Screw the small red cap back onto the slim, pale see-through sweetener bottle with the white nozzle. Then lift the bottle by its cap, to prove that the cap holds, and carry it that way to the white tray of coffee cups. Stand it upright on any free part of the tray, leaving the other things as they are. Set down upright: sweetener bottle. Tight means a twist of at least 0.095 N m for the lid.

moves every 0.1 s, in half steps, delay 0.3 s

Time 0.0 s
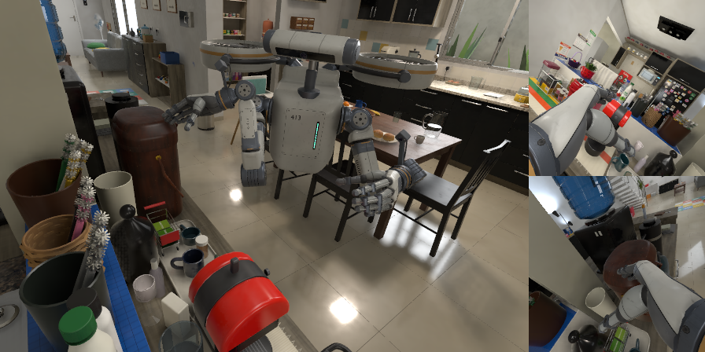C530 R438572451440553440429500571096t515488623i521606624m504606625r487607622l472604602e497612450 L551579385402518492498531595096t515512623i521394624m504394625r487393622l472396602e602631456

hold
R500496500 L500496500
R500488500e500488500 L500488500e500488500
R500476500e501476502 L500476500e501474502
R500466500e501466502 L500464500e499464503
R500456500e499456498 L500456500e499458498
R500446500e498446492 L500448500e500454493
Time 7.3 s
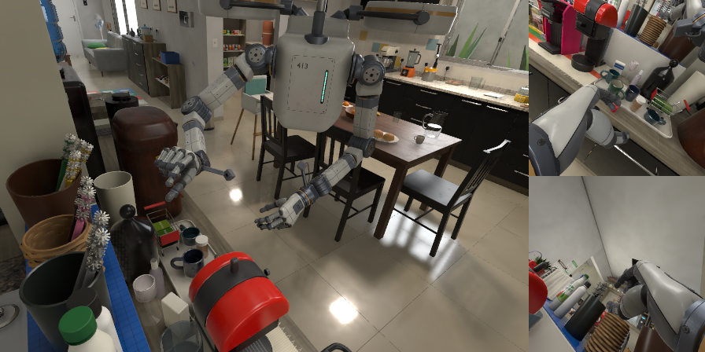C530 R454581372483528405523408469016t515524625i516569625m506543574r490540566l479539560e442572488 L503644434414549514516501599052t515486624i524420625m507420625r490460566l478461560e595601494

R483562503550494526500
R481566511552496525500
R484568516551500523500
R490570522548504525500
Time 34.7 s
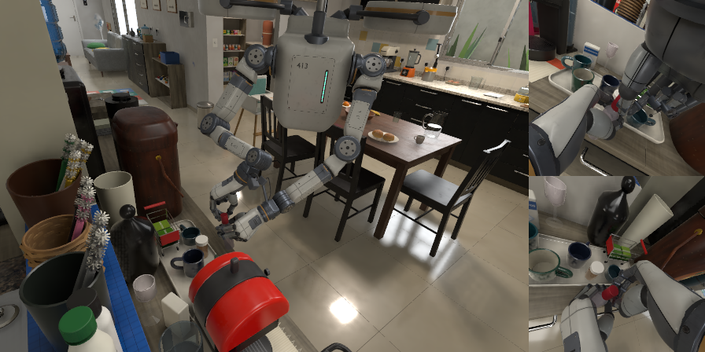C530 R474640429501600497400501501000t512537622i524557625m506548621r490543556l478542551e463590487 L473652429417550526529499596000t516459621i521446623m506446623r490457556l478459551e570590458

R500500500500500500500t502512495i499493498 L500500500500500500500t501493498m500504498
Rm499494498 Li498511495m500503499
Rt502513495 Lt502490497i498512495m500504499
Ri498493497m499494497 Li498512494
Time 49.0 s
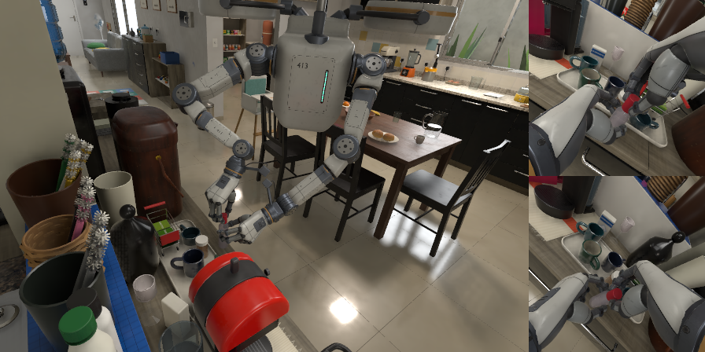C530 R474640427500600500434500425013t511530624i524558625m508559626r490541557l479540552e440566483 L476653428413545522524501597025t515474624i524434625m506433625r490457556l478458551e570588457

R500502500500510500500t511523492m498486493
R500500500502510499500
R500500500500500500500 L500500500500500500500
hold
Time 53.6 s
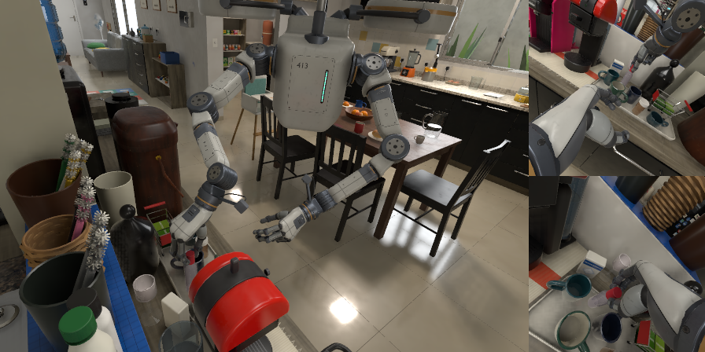C530 R459636382496600496428495431013t515531624i524560625m505558625r490543556l478542551e456565461 L505645424414545522525500597051t515486625i524420625m506420625r490460566l478461559e603583450

R500510500
R500510500
R500508500
R501498502
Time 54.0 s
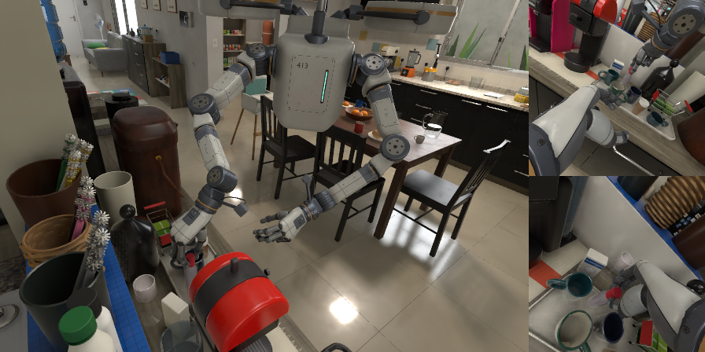C530 R459639382496600496428495431013t515531624i524560625m505557625r490543556l478542551e458567461 L505645423414545522525500597051t515486625i524420625m506420625r490460566l478461559e603583450

R501498502
hold
hold
hold
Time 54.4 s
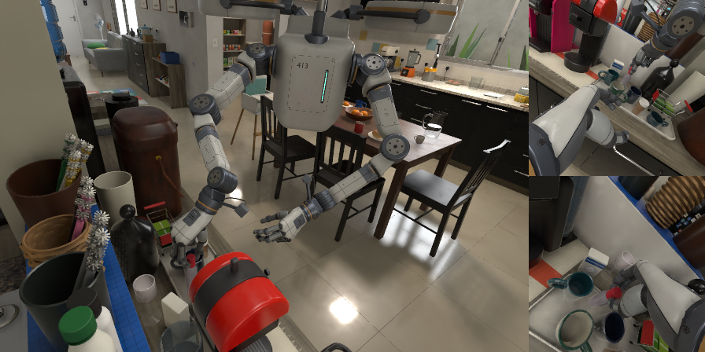C530 R459639382496600496428495431013t515531624i524560625m505557625r490543556l478542551e458567461 L505645423414545522524500597051t515486625i524420625m506420625r490460566l478461559e603583450

hold
Rt500512496i499493497m500492496
Rt500502500i500499500m500499500
Rt500498500i500502500m500502500
Rt500497500i500504500m500504500
Rt500493500i500508500m500511500r500499501l500499501
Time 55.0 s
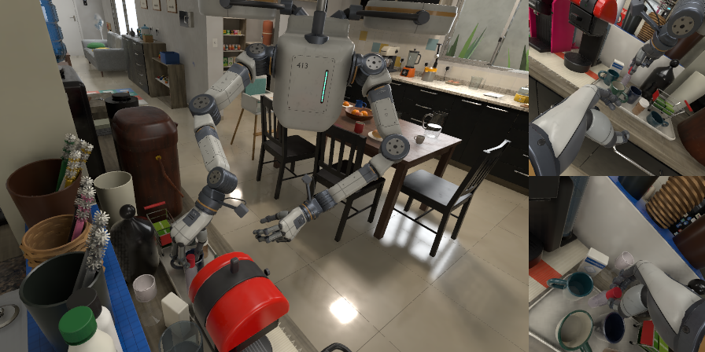C530 R459639382496600496428495431013t515530624i524560625m505557625r490543556l478542551e458567461 L505645423414545522525500597051t515486625i524420625m506420625r490460566l478461559e603583450

Rt500488500i500513500m500515499r500500503
Rt500492500i500510500m501513500r500498506l500499504
Rt500496500m501506500r500499504l500499504
Rr500497504l501499506
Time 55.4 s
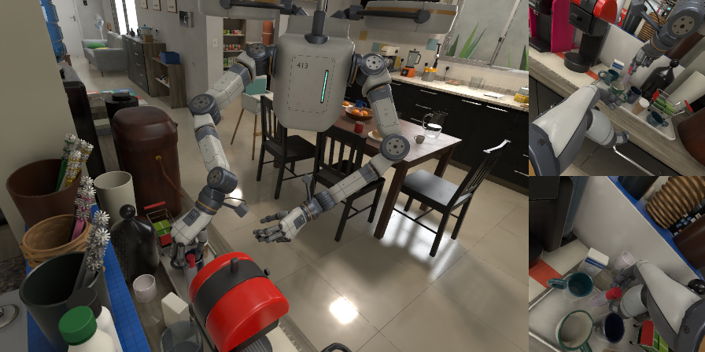C530 R459638382496600496428495431026t515525624i524566625m505565626r490543557l478541551e458567461 L505645423414545522525500597051t515486625i524420625m506420625r490460566l478461559e603583450

Rr500498503
R500494500r500499503l501499504
R500476500r500500502l500500502
R501456502r500500502
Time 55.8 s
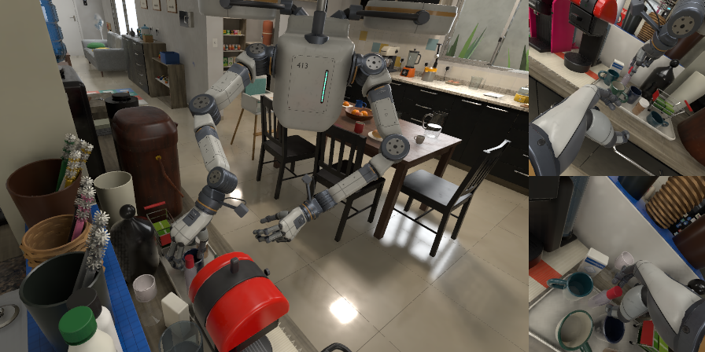C530 R459638382496600496428495431040t515519624i524574625m506574625r490540562l478539557e458567461 L505645424414545522525500597051t515486625i524420625m506420625r490460566l478461559e603583450

R508440505r500501501
R517432513
R533432524
R545440532
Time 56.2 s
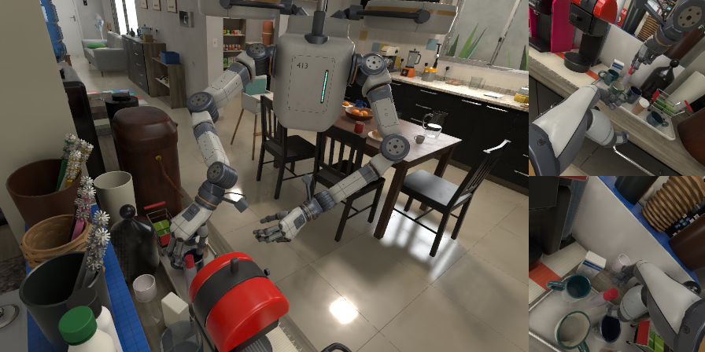C530 R459632382496600496428494431040t515519624i524574625m506574625r490540565l479539559e454564462 L505645424414545522525500597051t515486625i524420625m506420625r490460566l478461559e603583450

R546448533e487480501
R541460529
R532472523
R521480515
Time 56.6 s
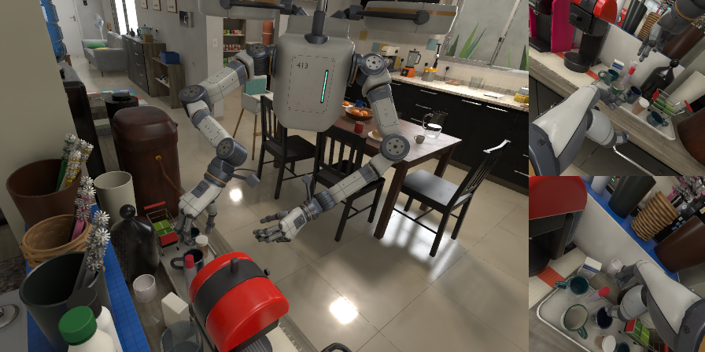C530 R467617387496600495428494431040t515519624i524574625m506574625r490541566l479539559e449559464 L505645424414545522525500597051t515486625i524420625m506420625r490460566l478461559e603583450

R510490508
hold
hold
hold
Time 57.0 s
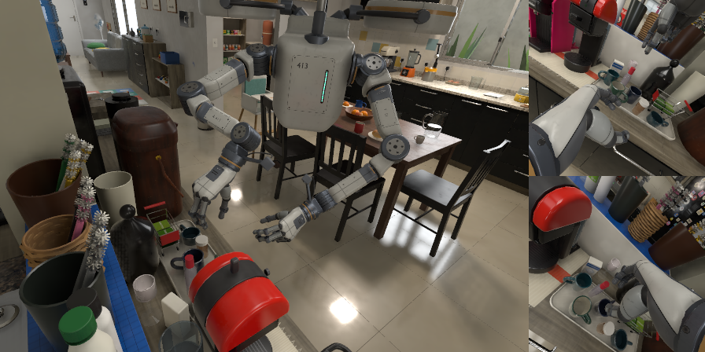C530 R473611392496600496428494431040t515519624i524574625m506574625r490541566l479539559e449558464 L505645423414545522525500597051t515486625i524420625m506420625r490460566l478461559e603583450

hold
hold
hold
hold
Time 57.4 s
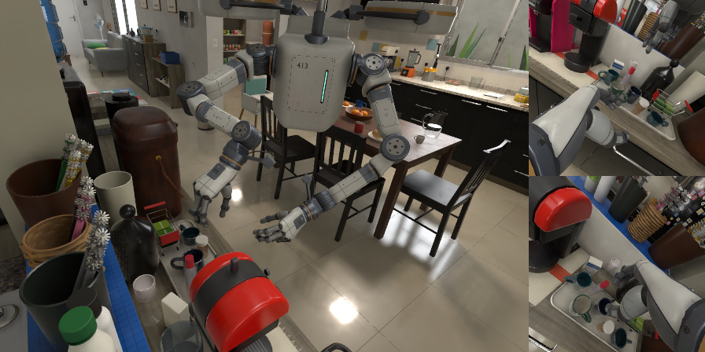C530 R473611392496600496428494431040t515519624i524574625m506574625r490541566l479539559e449558464 L505645423414545522525500597051t515486625i524420625m506420625r490460566l478461559e603583450

hold
hold
hold
hold
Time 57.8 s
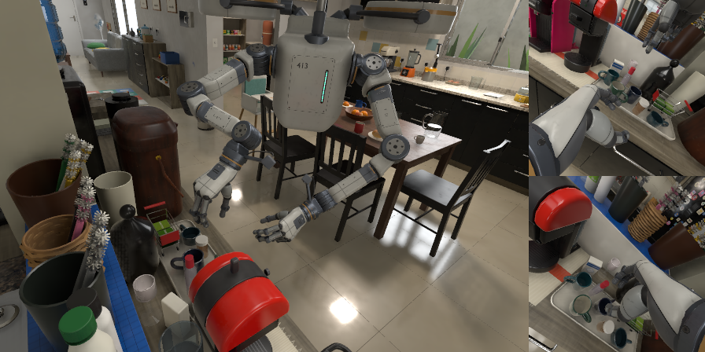C530 R473611392496600496428494430040t515519624i524574625m506574625r490541566l479539559e449558464 L506645423414545522525500597051t515486625i524420625m506420625r490460566l478461559e603583450

done
